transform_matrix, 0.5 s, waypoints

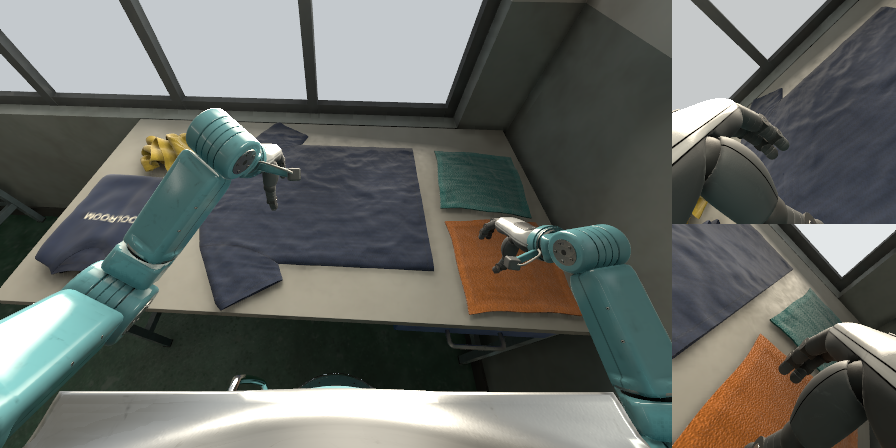R 429 -366 846, 0 0 -100, 100 -2 0, 74, tips 15 2 124, 21 91 126, 4 92 125. L 514 128 972, 1 0 -100, -100 2 -1, 75, tips 15 -1 124, 21 -91 126, 4 -92 125. Base. Head 0 55. Camera 130 0 1383, 57 0 -82, 0 -100 0
right matrix: 0.023 1.000 -0.002 0.429 1.000 -0.023 0.001 -0.366 0.001 -0.002 -1.000 0.846; gripper: 0.074; thumb: 0.015 0.002 0.124; index: 0.021 0.091 0.126; middle: 0.004 0.092 0.125
left matrix: -0.019 -1.000 0.007 0.514 -1.000 0.019 0.000 0.128 0.000 -0.007 -1.000 0.972; gripper: 0.075; thumb: 0.015 -0.001 0.124; index: 0.021 -0.091 0.126; middle: 0.004 -0.092 0.125
base: 0.000 0.000 0.000
head: 0.001 0.959

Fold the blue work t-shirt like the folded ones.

right matrix: 0.043 0.999 -0.002 0.440 0.999 -0.043 0.001 -0.316 0.001 -0.002 -1.000 0.841; gripper: 0.042; thumb: 0.016 0.019 0.124; index: 0.021 0.076 0.125; middle: 0.004 0.078 0.125
left matrix: -0.042 -0.999 0.002 0.446 -0.999 0.042 -0.001 0.191 0.001 -0.002 -1.000 0.931; gripper: 0.042; thumb: 0.015 -0.019 0.124; index: 0.021 -0.076 0.125; middle: 0.004 -0.078 0.125
head: 0.003 0.957
